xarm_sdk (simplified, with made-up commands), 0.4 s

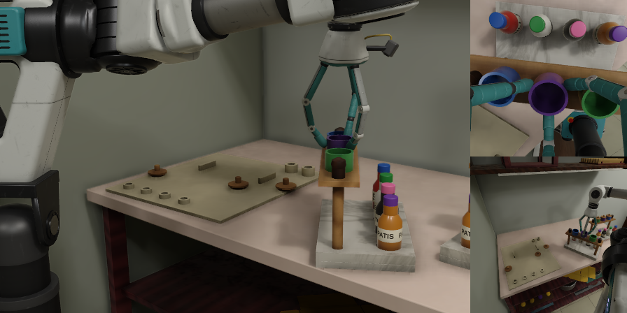R 234 -532 189, 6 2 -100, -89 45 -4, 43, tips 0 -28 199, 24 14 199, -24 14 199. Base. Camera -901 -482 467, 96 12 -26, 12 -99 -3
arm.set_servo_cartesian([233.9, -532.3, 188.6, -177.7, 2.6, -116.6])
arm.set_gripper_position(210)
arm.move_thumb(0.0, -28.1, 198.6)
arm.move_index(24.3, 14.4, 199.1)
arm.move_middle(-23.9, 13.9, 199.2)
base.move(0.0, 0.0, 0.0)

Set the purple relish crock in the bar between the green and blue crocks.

arm.set_servo_cartesian([233.4, -531.2, 179.9, -177.7, 2.6, -116.6])
arm.set_gripper_position(140)
arm.move_thumb(0.0, -17.1, 195.7)
arm.move_index(8.8, 6.1, 194.2)
arm.move_middle(-7.2, 5.8, 194.4)
